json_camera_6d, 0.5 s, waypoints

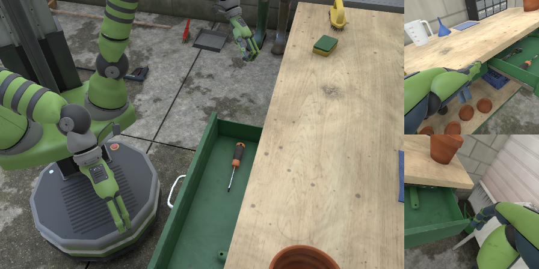R -221 182 953, 4 66 75, 46 65 -60, 118, tips 15 -28 141, 23 110 144, 6 110 144. L 130 -296 1439, -13 81 56, -79 -43 44, 0, tips 73 -112 91, 22 -80 122, 4 -84 129. Camera 1050, -4 -67 -75
{"right": {"position": [-0.221, 0.182, 0.953], "rotation": [0.886, -0.367, 0.283, 0.461, 0.651, -0.603], "gripper": 0.118, "thumb": [0.015, -0.028, 0.141], "index": [0.023, 0.110, 0.144], "middle": [0.006, 0.110, 0.144]}, "left": {"position": [0.130, -0.296, 1.439], "rotation": [-0.601, 0.386, -0.700, -0.788, -0.433, 0.437], "gripper": 0.000, "thumb": [0.073, -0.112, 0.091], "index": [0.022, -0.080, 0.122], "middle": [0.004, -0.084, 0.129]}}

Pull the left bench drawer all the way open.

{"right": {"position": [-0.221, 0.183, 0.953], "rotation": [0.886, -0.367, 0.282, 0.461, 0.651, -0.603], "gripper": 0.118, "thumb": [0.015, -0.028, 0.141], "index": [0.023, 0.110, 0.144], "middle": [0.006, 0.110, 0.144]}, "left": {"position": [0.149, -0.287, 1.460], "rotation": [-0.069, 0.178, -0.982, -0.979, -0.200, 0.032], "gripper": 0.000, "thumb": [0.073, -0.113, 0.091], "index": [0.023, -0.080, 0.122], "middle": [0.004, -0.083, 0.129]}}
